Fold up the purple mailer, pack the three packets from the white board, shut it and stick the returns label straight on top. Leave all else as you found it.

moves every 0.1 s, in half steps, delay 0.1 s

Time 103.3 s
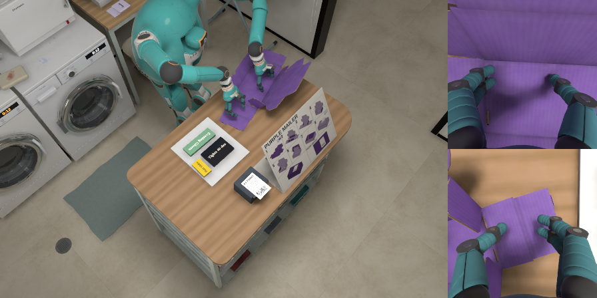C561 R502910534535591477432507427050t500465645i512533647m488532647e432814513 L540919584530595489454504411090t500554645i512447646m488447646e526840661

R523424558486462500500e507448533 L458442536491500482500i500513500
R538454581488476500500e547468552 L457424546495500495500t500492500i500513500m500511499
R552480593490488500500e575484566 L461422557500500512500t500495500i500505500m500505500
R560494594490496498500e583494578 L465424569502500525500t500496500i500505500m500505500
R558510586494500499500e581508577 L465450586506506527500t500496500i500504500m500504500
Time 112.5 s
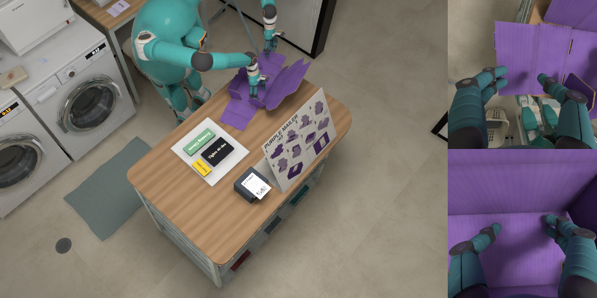C561 R531918565527595484455498411073t500455644i512544647m488546646e462826539 L549913632505596473455478413050t500534646i512468646m488467646e522831715

L605506474e526518437
L600508467506500499500
L595508462512500502500
L585510460512502502500
L579510462512502500500
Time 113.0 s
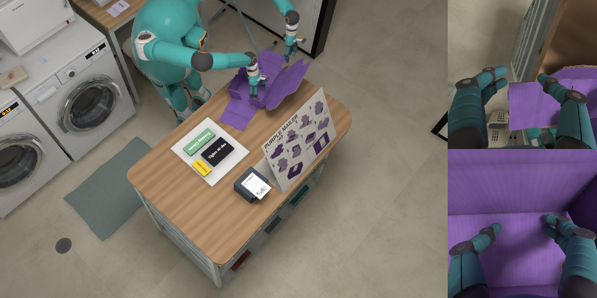C561 R531918565527595484455498411073t500455644i512544647m488546646e462826539 L576915623504598479454483413050t500534646i512468646m488467646e529838695

L557508472510500500500
L526504488
hold
hold
hold
